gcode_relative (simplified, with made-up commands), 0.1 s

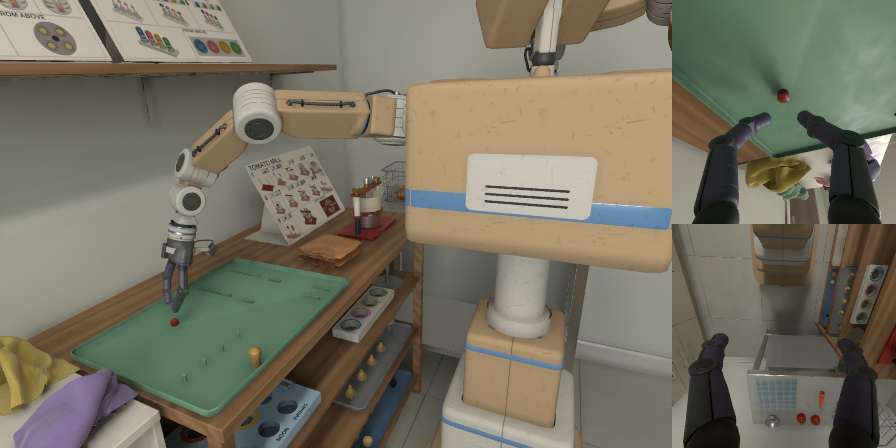R 282 14 330, 0 0 -100, 0 100 0, 126, tips 0 -74 146, 0 74 147. L -298 697 63, -29 12 -95, -38 -92 0, 30, tips 0 24 146, 0 -23 146. Base. Camera -855 -42 518, 83 46 -33, 47 -88 -5

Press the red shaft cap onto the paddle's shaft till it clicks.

T2 G91 G1 X-0.7 Y0.4 Z-8.7
